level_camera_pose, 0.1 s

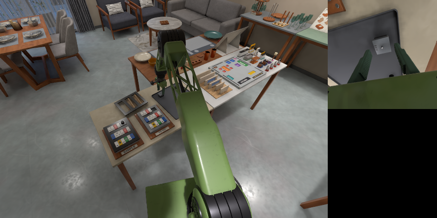R -27 931 1023, 0 100 0, -61 0 79, 60. Head -11 49. Camera 987, 0 75 66, 100 0 0
R493733506500600500439500579060 E500500

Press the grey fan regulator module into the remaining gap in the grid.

hold
